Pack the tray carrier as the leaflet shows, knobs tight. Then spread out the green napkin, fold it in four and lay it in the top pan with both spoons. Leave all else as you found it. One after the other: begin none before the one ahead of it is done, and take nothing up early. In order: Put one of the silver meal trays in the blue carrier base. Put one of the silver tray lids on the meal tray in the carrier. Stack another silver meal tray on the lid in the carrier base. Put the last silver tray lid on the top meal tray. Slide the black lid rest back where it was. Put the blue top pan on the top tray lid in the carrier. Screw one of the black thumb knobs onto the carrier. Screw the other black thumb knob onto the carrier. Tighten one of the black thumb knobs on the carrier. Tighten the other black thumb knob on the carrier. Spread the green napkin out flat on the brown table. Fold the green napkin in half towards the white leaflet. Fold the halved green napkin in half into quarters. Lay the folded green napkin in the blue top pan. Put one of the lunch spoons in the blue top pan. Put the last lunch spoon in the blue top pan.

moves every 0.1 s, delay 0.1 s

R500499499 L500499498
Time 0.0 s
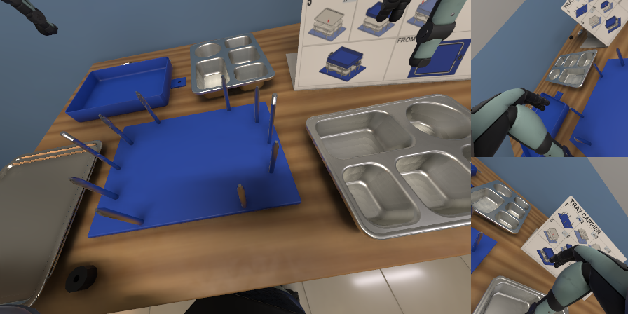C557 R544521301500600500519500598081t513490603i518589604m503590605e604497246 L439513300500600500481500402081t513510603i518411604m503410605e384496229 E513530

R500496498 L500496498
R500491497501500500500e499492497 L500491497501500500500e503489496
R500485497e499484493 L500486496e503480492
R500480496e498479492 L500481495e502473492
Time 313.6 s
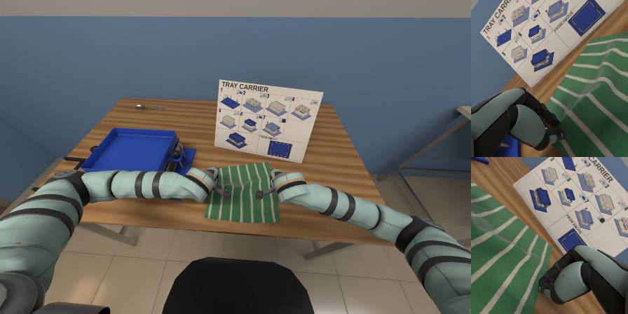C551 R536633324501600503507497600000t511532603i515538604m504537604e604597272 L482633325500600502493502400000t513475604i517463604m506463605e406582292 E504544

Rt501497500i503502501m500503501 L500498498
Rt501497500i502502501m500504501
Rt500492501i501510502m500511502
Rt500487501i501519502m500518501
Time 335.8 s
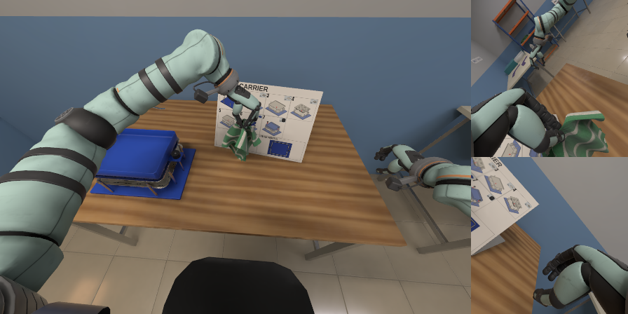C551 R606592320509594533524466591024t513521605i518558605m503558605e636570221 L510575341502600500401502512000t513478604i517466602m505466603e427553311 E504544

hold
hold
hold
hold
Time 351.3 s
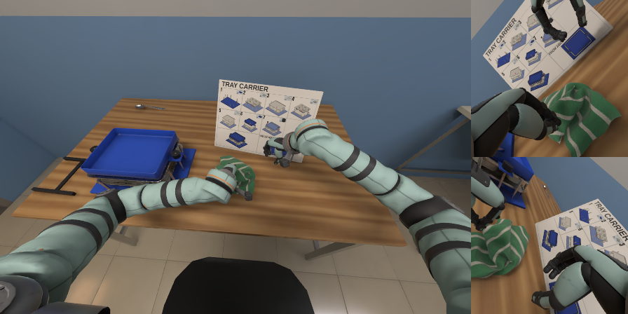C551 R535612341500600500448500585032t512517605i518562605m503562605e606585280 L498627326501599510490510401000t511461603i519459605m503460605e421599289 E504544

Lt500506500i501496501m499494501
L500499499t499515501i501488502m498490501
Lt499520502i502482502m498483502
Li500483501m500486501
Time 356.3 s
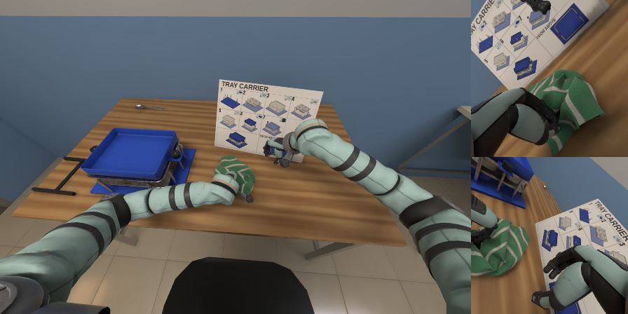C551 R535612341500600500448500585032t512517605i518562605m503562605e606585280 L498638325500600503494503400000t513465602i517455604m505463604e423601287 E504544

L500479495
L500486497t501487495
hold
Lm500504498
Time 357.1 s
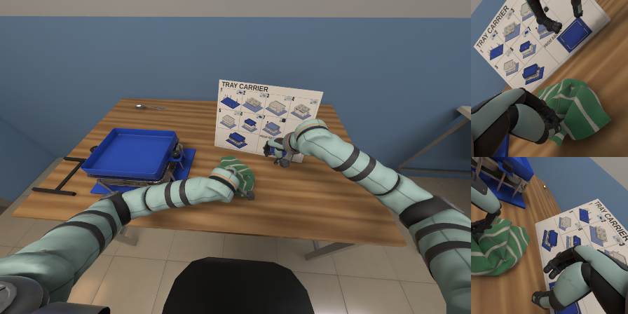C551 R535612341500600500448500585032t512517605i518562605m503562605e606585280 L498631324500600503494503400000t514465603i519455605m505465604e424601288 E504544

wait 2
R500497498500501502500t500495500i500504500m500505500 L500494500501501500500
R500495497499502504500t500494500i500506500m500507500 L500487500502502500500
R501493496498504507500 L501477500504503501500
R501491495498507510500t500497500 L502468501506504501500
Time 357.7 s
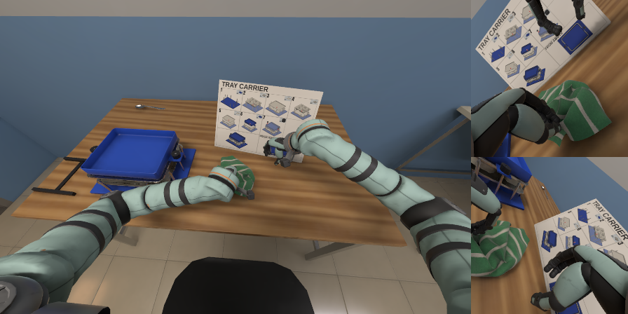C551 R535611340496600499450499587041t512513605i518566605m503567605e607586279 L498627325500600505491505400000t514465603i519455605m505465604e424600289 E504544

R501489494497508512500e505507491 L502460502507506501500e502487513
R501488494497509513500 L502455502507507501500e503483516
R501488494497509514500 L502454502508506501500e505483515
R502488493497509514500 L502453502508506502500
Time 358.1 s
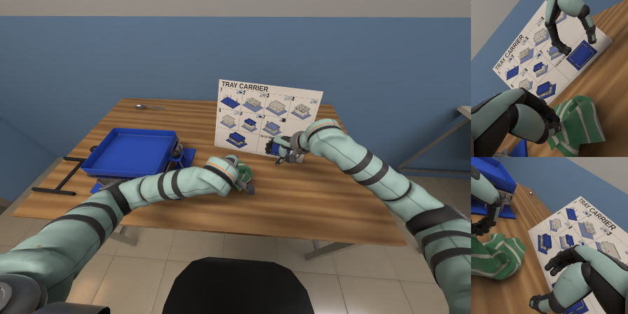C551 R535607338477597496462495593045t512511605i518568605m503569605e610588274 L499609326499599515482515403000t514465603i519455605m505465604e425593295 E504544

R502488493497509514500 L502454502508507502500
R501488493497509514500 L502454502508507501500
R501488493497509513500 L502453503508507501500
R501488493497509513500 L501453503508507501500
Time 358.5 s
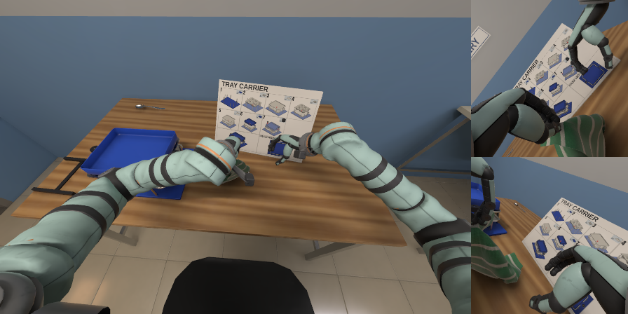C551 R535602335456590496477493597045t512511605i518568605m503569605e613591268 L500589328499596527472526408000t514465603i519455605m505465604e428585301 E504544

R501488493497509514500 L501454502508507502500
R500488493497508514500 L502454502509506502500
R501489493496508514500 L502453502509506501500
R501489493496509514500 L501454502508507501500
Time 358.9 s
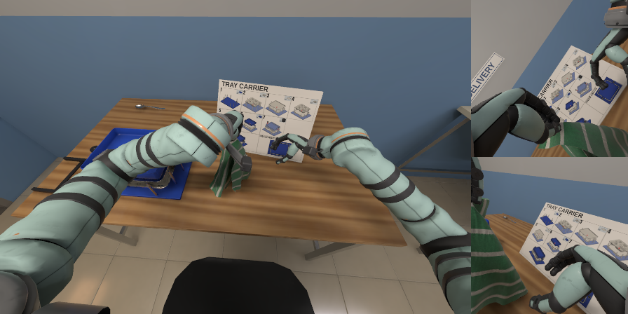C551 R535597333438579499491495599045t512511605i518568605m503569605e614594263 L501569330500592540462537415000t514465603i519455605m505465604e430573307 E504544

R500490494497509512500 L501458501507506501500
R500491494498507510500 L501465501506505501500
R499493495499505508500 L500475501505504500500
R499495497499503505500 L500484500503502500500
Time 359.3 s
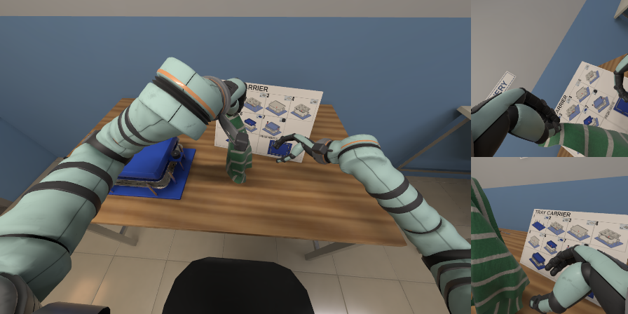C551 R535593331425566504504499600045t512511605i518568605m503569605e614597258 L502552332502588548454544423000t514465603i519455605m505465604e431564310 E504544

R499497498 L499492499
hold
R500499499500500500500
hold
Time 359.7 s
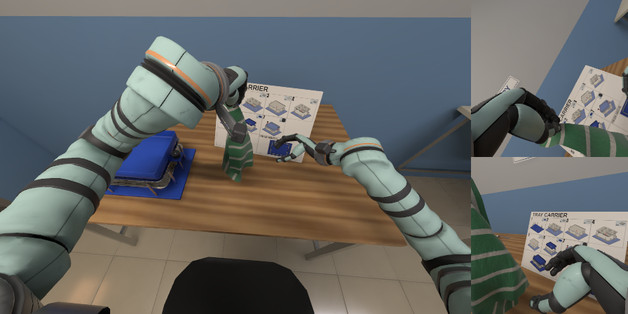C551 R535592330423564504506500600045t512511605i518568605m503569605e614597257 L502549332503587550453545424000t514465603i519455605m505465604e431562310 E504544

R499498499
hold
hold
hold
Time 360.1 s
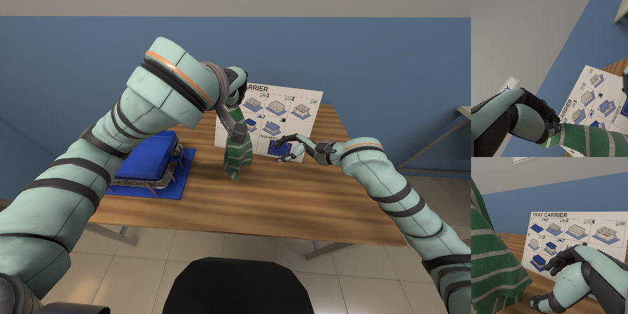C551 R535592330423564504506500600045t512511605i518568605m503569605e614597258 L502549332503587550453545424000t514465603i519455605m505465604e431562310 E504544

L499498498
hold
hold
hold
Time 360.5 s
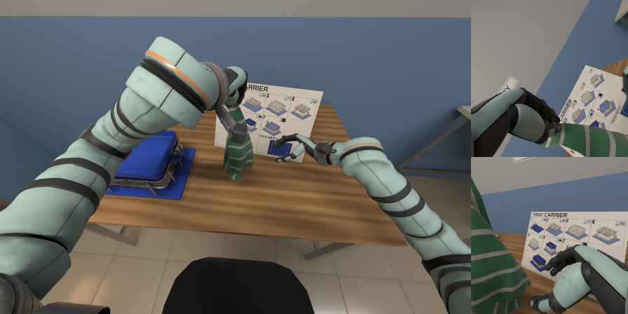C551 R535592330423564504506500600045t512511605i518568605m503569605e614597258 L502549332503587550453545424000t514465603i519455605m505465604e431562310 E504544

hold
hold
hold
hold
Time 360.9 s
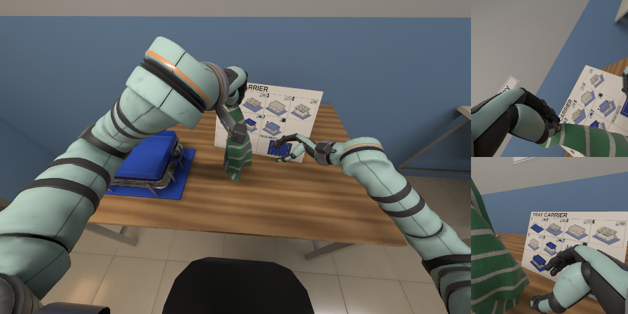C551 R535592330423564504506500600045t512511605i518568605m503569605e614597258 L502549332503587550453545424000t514465603i519455605m505465604e431562310 E504544

hold
hold
hold
hold
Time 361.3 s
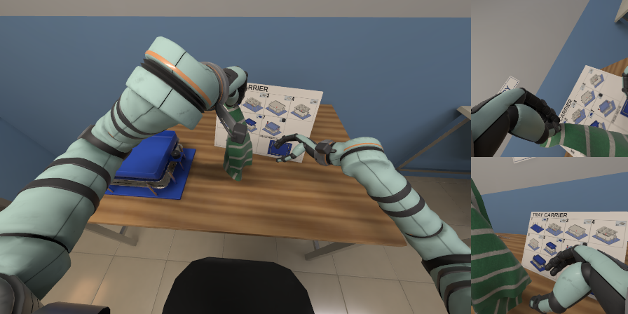C551 R535592330423564504506500600045t512511605i518568605m503569605e614597258 L502549332503587550453545424000t514465603i519455605m505465604e431562310 E504544

hold
hold
hold
hold
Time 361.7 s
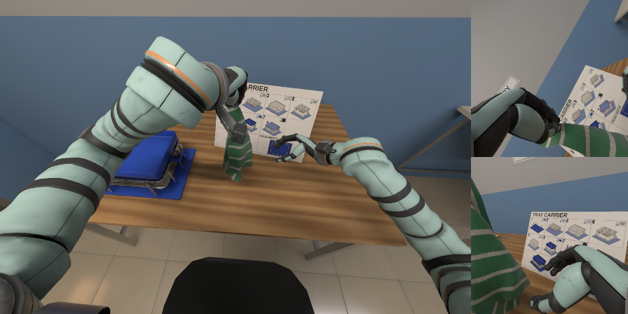C551 R535592330423564504506500600045t512511605i518568605m503569605e614597258 L502549332503587550453545424000t514465603i519455605m505465604e431562310 E504544

hold
hold
hold
hold
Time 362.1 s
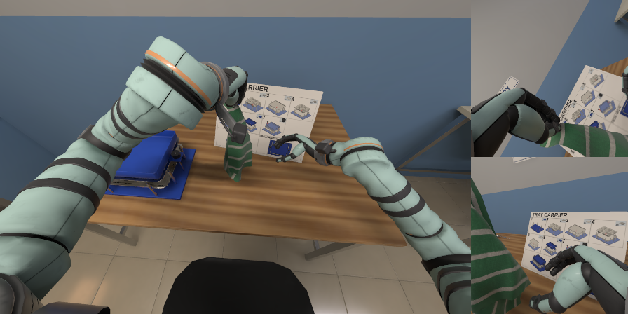C551 R535592330423564504506500600045t512511605i518568605m503569605e614597258 L502549332503587550453545424000t514465603i519455605m505465604e431562310 E504544

hold
hold
hold
hold
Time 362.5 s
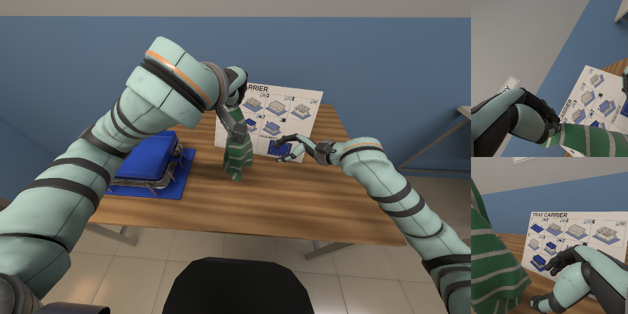C551 R535592330423564504506500600045t512511605i518568605m503569605e614597258 L502549332503587550453545424000t514465603i519455605m505465604e431562310 E504544

hold
hold
hold
hold
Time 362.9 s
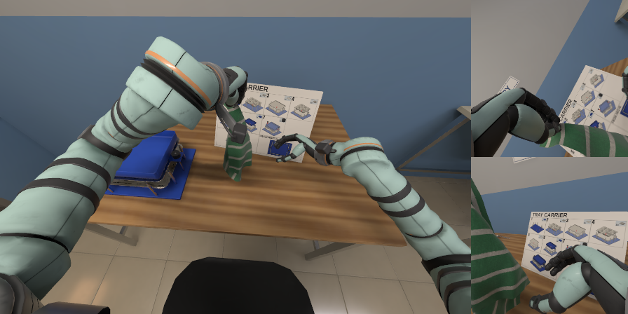C551 R535592330423564504506500600045t512511605i518568605m503569605e614597258 L502549332503587550453545424000t514465603i519455605m505465604e431562310 E504544

hold
R505499498501499499500t500504500i500497500m500496500e501501497 L504500497500500499500
R512499496502497497500t500506500i500495500m500495500 L510501495498499497500
R523499495504494494500i500495500m500495500 L519502492496497494500
R533499493505492491500t500503500i500498500m500499500 L528503489494496491500
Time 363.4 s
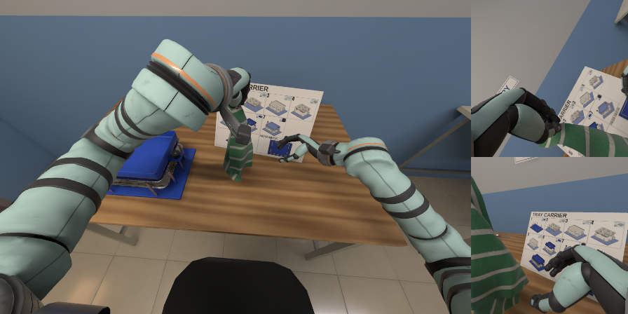C551 R539592329425567503502498600037t512515605i518564605m503565605e618595254 L506550331505588548456545422000t514465603i519455605m505465604e435561311 E504544

R540500492505490490500t501508498i500495499m500497499e522480479 L534504487493495490500
R543500491506489489500t500502500i500498500m500499500e520481478 L536505486493495489500
R544500491507489488500t501508498i500494499m500496499e518482478 L536505485493495488500e527491501
R544500491507489488500t500497501i500501501m500499501e514484480 L535505486493495489500e525488501
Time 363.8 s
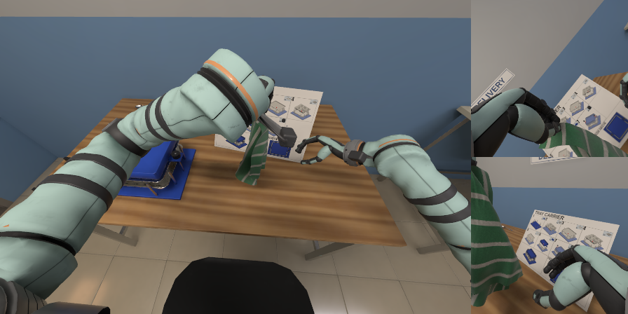C551 R557593326437577500486489599029t513520604i518560605m503562605e627587244 L521553326516591539469542415000t514465603i519455605m505465604e447558313 E504544

R543500491506489488500e511486481 L534504487492495489500
R543500491506489487500m500501500e508489484 L534505486492495488500
R543500491507488487500 L534506486493495488500e529501495
R543500490506488488500t500499500 L534505487493495489500e527498494
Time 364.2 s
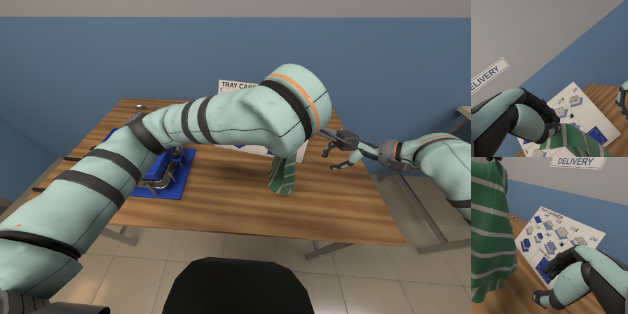C551 R578594323452588499468484593031t513518605i518561606m503561605e631582236 L538556320529591531483536408000t514465603i519455605m505465604e460556311 E504544

R540501491506490489500 L533505487493495489500e527501493
R535500492505491490500 L530504487494496490500e525504491
R525500494503493492500 L521503491495497493500
R514499496502496495500 L511501495497498495500
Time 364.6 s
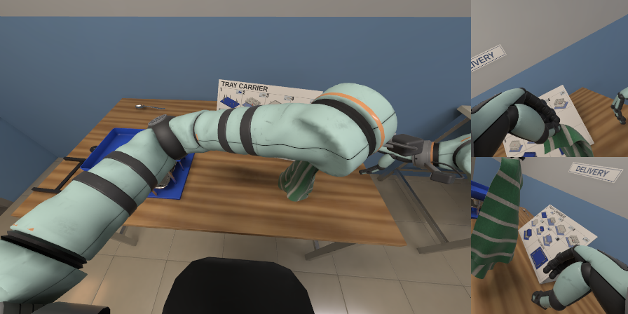C551 R595595320466594500451482586032t513517605i518561606m503562605e632579232 L552559315540588524495529404000t514465603i519455605m505465604e471557308 E504544

R505500498501498497500 L500505498498498497500
R499499499501500497500 L491509501498498498500
R496500498501501496500 L483518504497497499500
R495501498501501495500 L476526506495495499500
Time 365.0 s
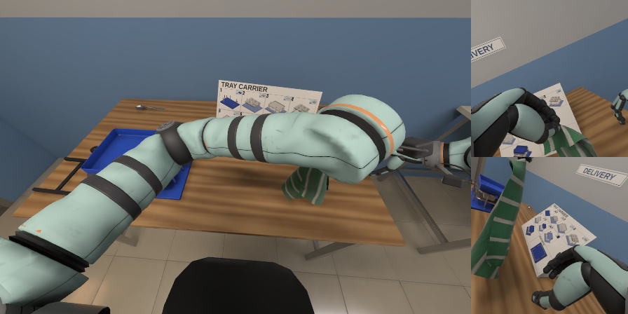C551 R598596320471596502449483584032t513517605i518561606m503562605e633579231 L552563315543588522499525403000t514465603i519455605m505465604e468562308 E504544

R494502497501501494500 L473529507494494499500
R493502497501501493500 L472530508495494499500
R493502497502501493500 L470530508496494500500
R493503497502500493500 L469529508497495501500
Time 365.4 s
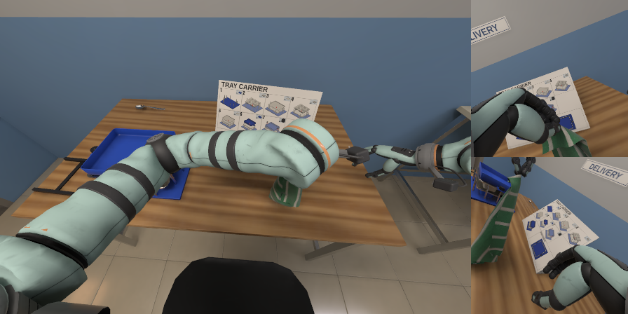C551 R596597319480598504449486585032t513517605i518561606m503562605e633579230 L541577319543588519508517402000t514465603i519455605m505465604e457572308 E504544

R493503497501500494500 L469528509497496501500
R493502497501501495500 L468526509498496501500
R492501498501501495500 L468526509499497502500
R492502499501501496500 L468526509499497502500
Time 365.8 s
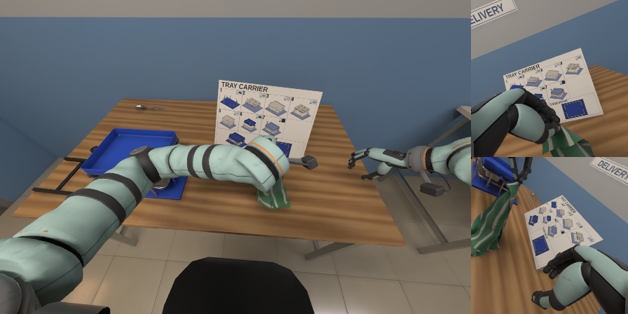C551 R594599318489599506448489585032t513517605i518561606m503562605e633578230 L527590323540590518514514402000t514465603i519455604m505465604e442580306 E504544

R492502499500501497500 L467526509499497502500e467509493
R492501499500501498500 L468527508499497503500e467506493
R490502499500500498500 L468527509498497503500
R487503500500501497500 L469526509498498504500
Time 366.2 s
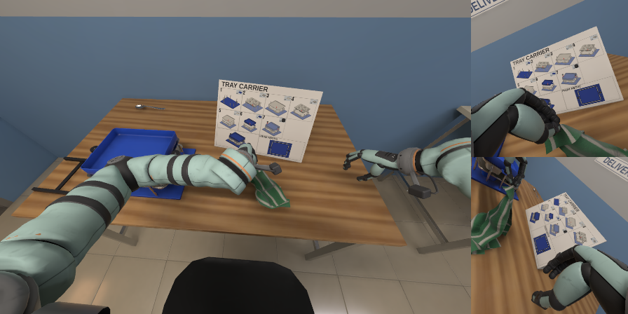C551 R591601318493600506449491585032t513517605i518561606m503562605e633578231 L513602327536591518518513402000t514464603i519457604m505465604e427584302 E504544

R482505501 L470526508498499505500
R478506502499501498500 L471525507498499506500
R474506502499502499500e494508518 L472525507497500507500
R472507503499502499500e493511519 L473525508496501507500m499499498
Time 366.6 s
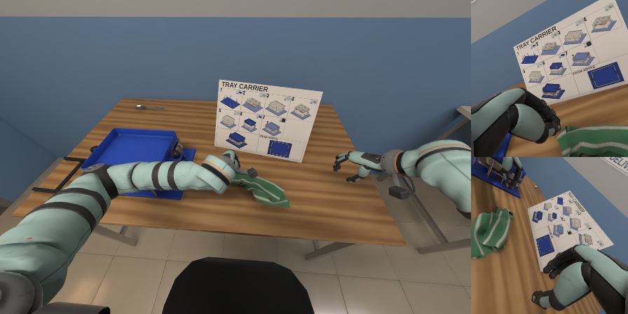C551 R583604319497600505450494586032t513517605i518561606m503562605e632580237 L500614331529595516518511402000t514464603i519457604m505465604e416584298 E504544

R472508503498502499500e492511521 L474526507496501507500
R472507503e490511522 L474525507497501508500
R471507503499501499500e489512522 L476523506497502508500t500496498i499504498m499499500
R472507503499502499500e487512522 L479520506497503507500t499504501i499499501m499497502
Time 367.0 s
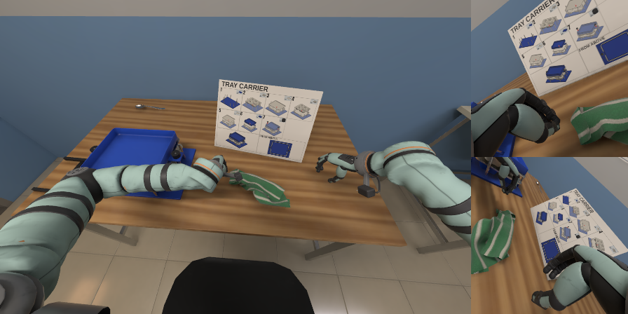C551 R570608320498600503452496588032t513517605i518561606m503562605e628585246 L488626334518598510516507401000t514462602i519457604m504463603e409583294 E504544

R474506502498502500500 L482517505497506507500t499505501i499499501
R477505502 L486515504497509507500
R481505501499501499500 L487513504497510508500
R485503501 L488512504497510507500t500498500i500502499m501500500e495490502
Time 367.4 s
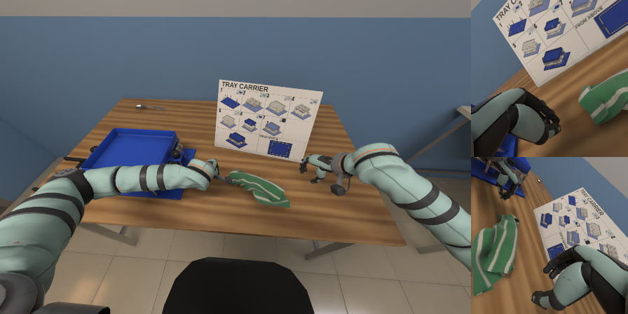C551 R560611322499600501455499589032t513517605i518561606m503562605e623589254 L481635336507600504504503400000t513466603i518455605m503460604e406581294 E504544

R490501500 L491509502498508505500t500490497i500507497m500503499
R494501500 L494505501499505504500t501485494i499510495m500505497
R497500499500501500500 Lt500490496i499507497m500503498
Lt500500499i500501500m501500500
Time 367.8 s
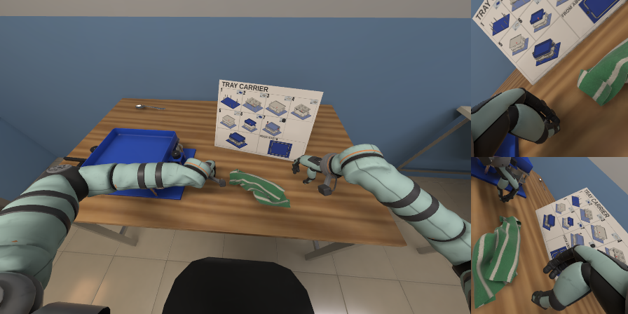C551 R556613322500600500455500589032t513517605i518561606m503562605e621590256 L477639337500600500494500400000t512463602i518457604m503462604e405579294 E504544

R500498499 Lt500504501i500498501m501498501
hold
Rt500502500i500498500m500498501 L500498499500501500500m500499500
R499499499500501500500t500505499i500496499m500499500 L501497499500503500500t499505501i500496500m499495501
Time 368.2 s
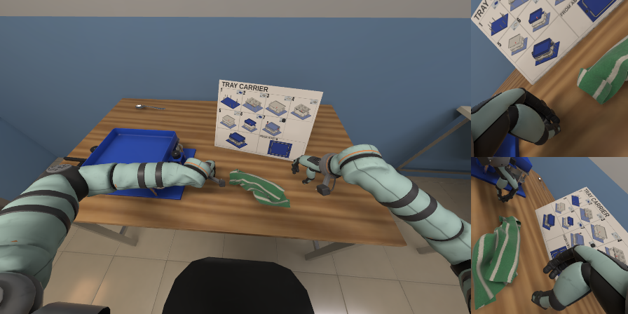C551 R556613322500600500456500590032t513517605i518561606m503562605e621590256 L477639337500600500494500400000t513466603i518455605m504460605e405579294 E504544

R498500499500503500500t500502500i500499500m500498500 L502495499500505500500t499511501i500489500m499486501
R497501499500506500500 L503492498500509500500t499515502i500485501m500483501
R495503498500508500500i500501500 L505489498500513500500t500512501m500487500
R493504498501511500500t500499500 L506486498500516500500i500493500m500491500
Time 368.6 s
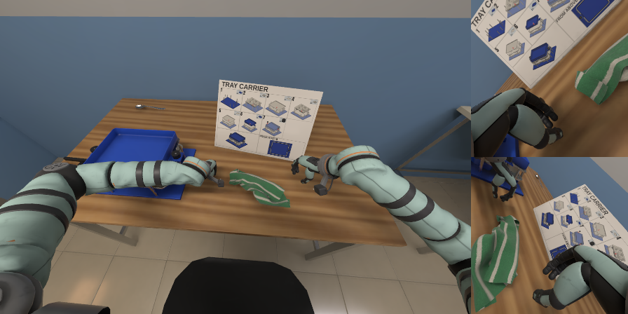C551 R555613322500600500460500592027t513520604i518559606m503560605e620591257 L478637337500600500485500401015t512475604i518446605m503448606e404577294 E504544

R493505498501514500500 L507485498500517500500
R493506498501514500500 L507485497500518499500i500499500
R493506498501514500500 L507485498500518499500
R493506497500514500500 L507486498500518500500
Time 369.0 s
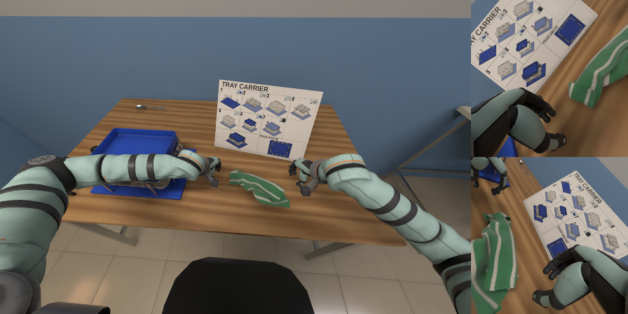C551 R552617322500600501481499598028t513519604i518559605m503560605e615596258 L482631336500600500457500410030t512482605i518439606m503439606e401570295 E504544

R492506497500514500500 L507486498500518500500
R492506498501514499500 L508490498500517500500
R492505498501514499500 L509494499500517500500
R493505498501514500500 L509497498499518500500
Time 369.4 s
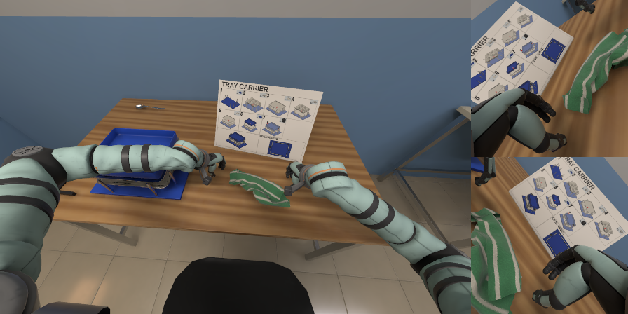C551 R549620321500600502503498600028t513519604i518559605m503560605e607602261 L485626336500600501435500424030t512482605i518439606m503439606e401564297 E504544

R493506498501514500500 L509500498499518500500e506490507
R493506497500514500500 L510501498500518500500e508490508
R493506497500514500500 L510501498500518500500
R492506498501514500500 L509501498500518500500
